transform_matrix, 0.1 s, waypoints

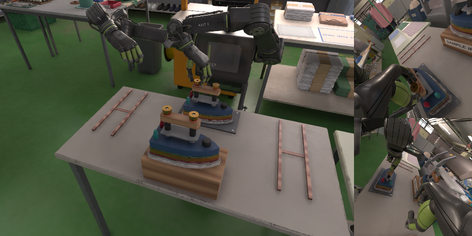R 437 -302 253, -3 20 -98, 33 93 18, 20, tips 16 22 106, 17 71 107, 6 44 74, -10 41 66, -22 39 59. L 358 -61 183, 0 1 -100, -15 -99 -1, 32, tips 15 -23 124, 24 -70 126, 7 -70 125, -10 -40 66, -22 -39 59. Base. Camera 1165 142 667, -72 -26 -64, -34 94 0
right matrix: -0.945 0.326 -0.031 0.437 0.314 0.929 0.198 -0.302 0.093 0.177 -0.980 0.253; gripper: 0.020; thumb: 0.016 0.022 0.106; index: 0.017 0.071 0.107; middle: 0.006 0.044 0.074; ring: -0.010 0.041 0.066; little: -0.022 0.039 0.059
left matrix: 0.988 -0.155 0.001 0.358 -0.155 -0.988 0.013 -0.061 -0.001 -0.013 -1.000 0.183; gripper: 0.032; thumb: 0.015 -0.023 0.124; index: 0.024 -0.070 0.126; middle: 0.007 -0.070 0.125; ring: -0.010 -0.040 0.066; little: -0.022 -0.039 0.059
base: 0.000 0.000 0.000

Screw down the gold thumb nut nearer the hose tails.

right matrix: -0.945 0.326 -0.031 0.438 0.314 0.929 0.194 -0.302 0.092 0.174 -0.980 0.252; gripper: 0.021; index: 0.017 0.072 0.108; middle: 0.006 0.044 0.073; little: -0.021 0.038 0.059
left matrix: 0.987 -0.158 -0.001 0.359 -0.158 -0.987 0.011 -0.062 -0.003 -0.011 -1.000 0.182; gripper: 0.020; thumb: 0.015 -0.030 0.124; index: 0.024 -0.062 0.126; middle: 0.007 -0.065 0.125; ring: -0.010 -0.040 0.065; little: -0.021 -0.039 0.059
base: -0.001 -0.001 0.000
